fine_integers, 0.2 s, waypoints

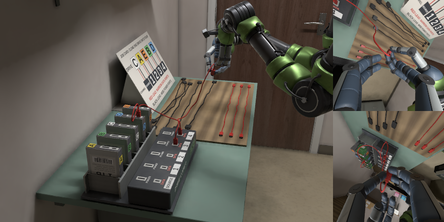R 495 -214 242, 22 72 -65, -83 -22 -52, 5, tips 0 -13 145, 12 8 146, -12 11 146. L 473 -185 296, 22 -32 -92, 36 -85 38, 32, tips 0 25 146, 12 -24 147, -12 -24 147. Base. Camera 309 1094 690, 25 -87 -43, -96 -27 -2
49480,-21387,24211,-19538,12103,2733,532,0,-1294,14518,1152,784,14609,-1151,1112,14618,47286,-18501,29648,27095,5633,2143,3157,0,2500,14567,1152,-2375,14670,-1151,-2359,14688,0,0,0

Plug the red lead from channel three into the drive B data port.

49486,-21382,24205,-19585,12122,2756,0,0,-888,14423,1151,861,14490,-1152,268,14307,48035,-19331,25648,27125,5660,2054,3213,0,2524,14572,1152,-2407,14678,-1151,-2424,14720,1,16,2
